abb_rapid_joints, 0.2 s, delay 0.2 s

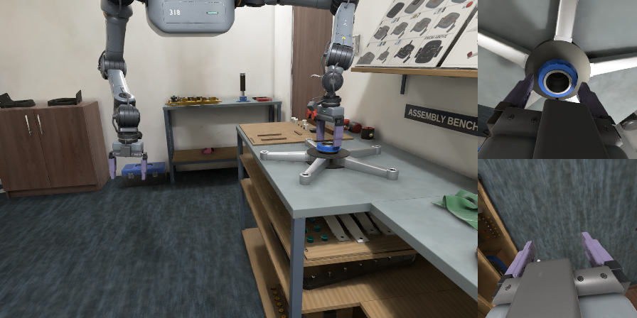R joints -42 12 -4 112 2 -68 21, 172 -295 -11, 4 -11 -99, -21 -97 10, 94. L joints 76 66 -124 102 -45 -14 -146, 344 407 84, 0 0 -100, 100 3 0, 91. Torso joints 541. Base. Camera 1268 -227 363, -91 29 -30, 31 95 -3
T_ROB_R: MoveAbsJ [-41.9,12.0,-4.0,111.5,1.7,-67.8,21.3], vmax, fine, tool0;
T_ROB_R: g_MoveTo 94.0;
T_ROB_L: MoveAbsJ [76.4,66.1,-123.7,102.1,-45.2,-14.3,-146.5], vmax, fine, tool0;
T_ROB_L: g_MoveTo 90.6;
Set_torso [541.5];
Set_base [0.0,0.0,0.0];

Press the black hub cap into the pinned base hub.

T_ROB_L: MoveAbsJ [76.9,81.4,-124.2,112.5,-45.6,-18.1,-148.6], vmax, fine, tool0;
Set_base [0.0,0.1,0.0];
